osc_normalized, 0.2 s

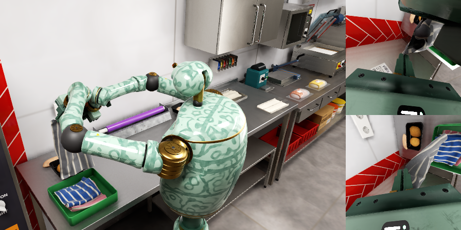R 590 12 413, 67 -4 -74, -72 19 -67, 4. L 619 112 458, 67 -1 -74, -73 19 -66, 2. Base. Camera -271 948 1105, 33 -81 -48, -92 -39 3

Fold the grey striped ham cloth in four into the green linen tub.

[0.085, 0.027, -0.016, 0.012, 0.017, -0.023, 0.92, 0.089, 0.022, -0.014, 0.000, 0.016, -0.028, 0.98, 0.000, 0.000, 0.000]
